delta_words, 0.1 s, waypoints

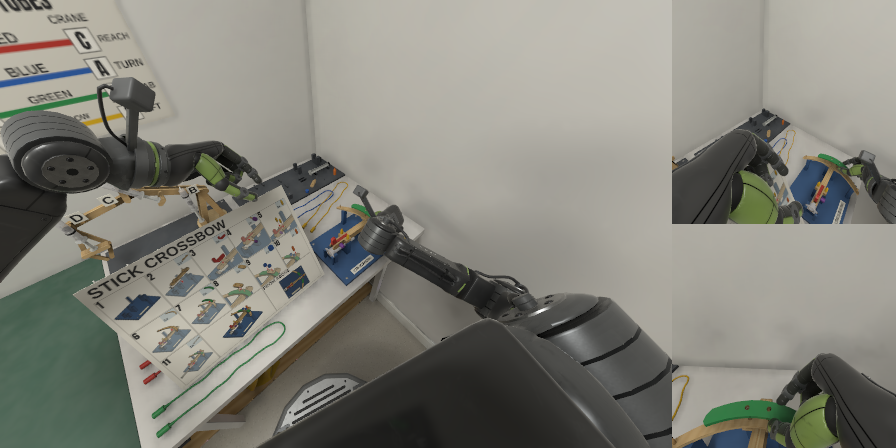R 124 509 470, -25 77 59, 87 -8 48, 7, tips 16 31 124, 16 60 125, 7 45 62, -10 43 56, -22 42 51. L -152 263 322, 66 75 4, 7 -1 -100, 19, tips 15 -23 124, 15 -71 126, 6 -43 74, -10 -40 66, -21 -39 60. Base. Head -24 49. Camera 627, 0 75 66, 100 0 0

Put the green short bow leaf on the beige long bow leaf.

R down 3 close 7t501510497i501489496m500500500r500500500l500500500 L right 0 tipaway 0 close 1t501500500i500500500m500500500r500500500l499500499 B500500500 E501499
